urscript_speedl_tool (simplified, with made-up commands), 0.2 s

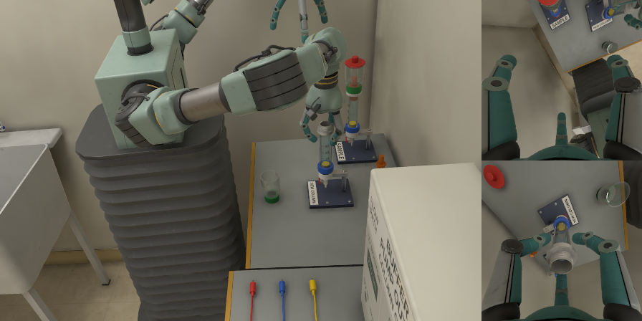R 141 639 925, 0 100 0, -51 0 86, 40, tips 0 -28 147, 24 14 147, -24 14 147. L 111 434 1157, 0 100 0, 3 0 -100, 142, tips 0 82 147, 71 -41 147, -71 -41 147. Base. Camera 844, -7 60 80, 99 12 0

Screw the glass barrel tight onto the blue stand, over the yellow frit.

right: speedl(in_tool([-0.001, -0.001, -0.001, 0.00, 0.00, -2.06]), a=5)
right: rq_move(183)
right: set_thumb([0.000, 0.000, 0.000])
right: set_index([0.000, 0.000, 0.000])
right: set_middle([0.000, 0.000, 0.000])
left: speedl(in_tool([0.000, 0.000, 0.000, 0.00, 0.00, 0.00]), a=5)
left: rq_move(0)
left: set_thumb([0.000, 0.000, 0.000])
left: set_index([0.000, 0.000, 0.000])
left: set_middle([0.000, 0.000, 0.000])
set_base([0.000, 0.000, 0.00])
